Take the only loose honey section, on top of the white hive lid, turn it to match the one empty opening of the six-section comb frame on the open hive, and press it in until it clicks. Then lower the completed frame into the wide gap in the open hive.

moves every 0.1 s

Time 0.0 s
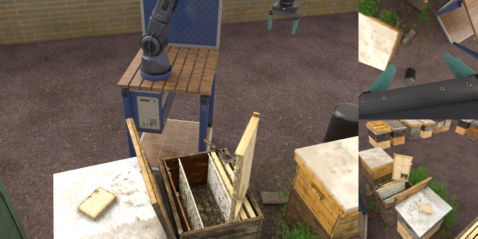C537 R623657644501600500417501555110e508573688

hold
R498500498
R494501496499500499500
R486503490499500498500
R477506483498500497500
R466509474497500495500
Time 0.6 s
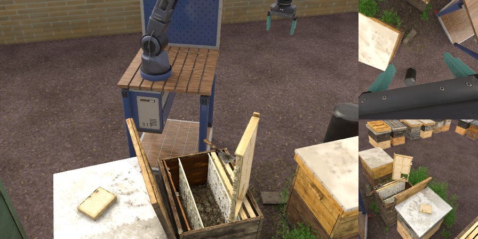C537 R620658641502600499417503555110e505572688

R456512467496500494500
R449513462495500494500
R445514459494500494500
R444515458494500494500
R443515458494500494500
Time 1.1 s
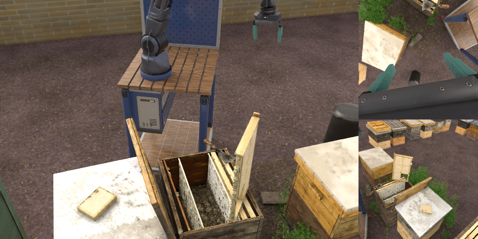C537 R601663627511599493417513555110e491567690

R443515457493500495500
R442515457493500496500
R442515457493500497500
R442516457493500498500
R442516457493500499500
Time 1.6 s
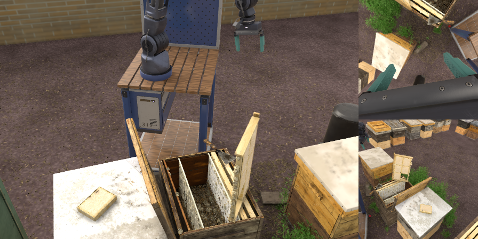C537 R578669609517597484418523553110e479565693

R443516458493500499500
R442516458493500500500
R442517458493501500500
R442518458493501501500
R441517457494501502500
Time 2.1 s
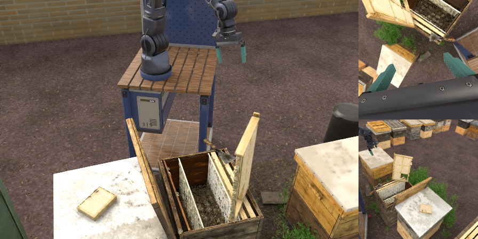C537 R555676592517595475419528551110e473564693

R442518458494501502500
R441518458494501503500
R442519458494501503500
R441519458495501504500
R441520458495501504500
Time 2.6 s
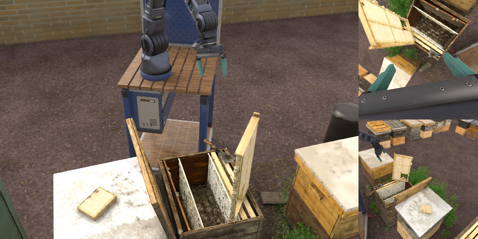C537 R532683575514593467418530550110e473564689

R441520459496501504500
R442520459496501504500
R442521459497501504500e509506474
R442522459497501504500
R442522459497501505500
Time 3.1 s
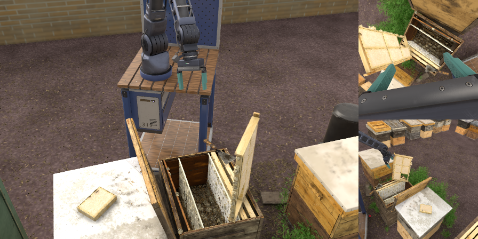C537 R509692559509592463417528549110e475566680

R442523460498501505500
R442524460499501505500
R442524460499500504500
R443525460499500504500
R443526461500501504500
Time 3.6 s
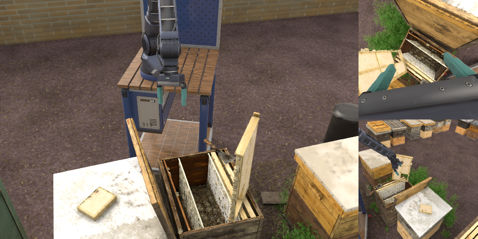C537 R486701543503592461416524549110e476570664

R444527461500501504500
R444528462501501504500
R443528462501500504500
R444530463502500504500
R445531463503501503500
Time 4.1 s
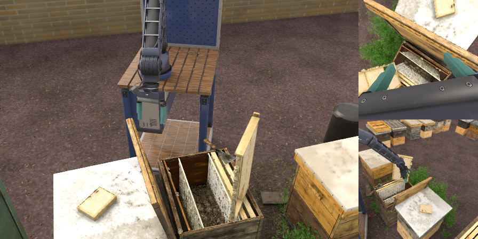C537 R464712527498592462415518550110e472578646

R446532463503501503500
R446533463504501502500
R447535464504500502500
R447536465505500501500
R449538466505500501500
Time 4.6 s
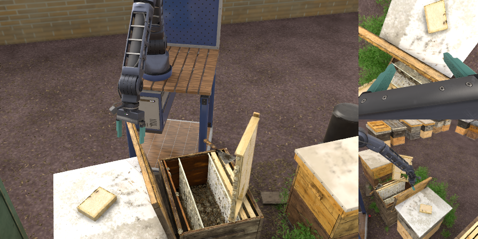C537 R443726512494594468415513551110e464590626

R450540466505500501500
R452543467506500501500
R453545469507500500500
R455548471508500499500
R457550472508500499500
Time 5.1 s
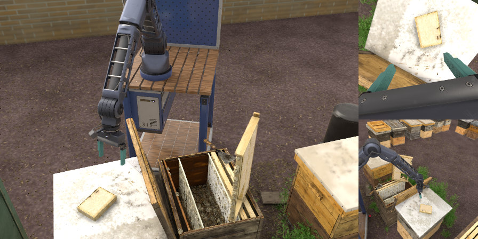C537 R423743499494597476415508552110e453607607

R460554474509500498500
R464557477509500498500
R468561481510500497500
R474563484511500497500
R479560488510500497500
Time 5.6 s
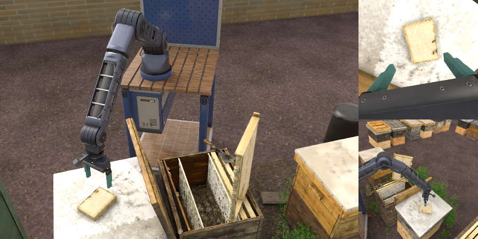C537 R409766490497599490415503553110e443631591

R484553491509500498500
R488541494507500498500
R492529495
R496518497503500499500
hold
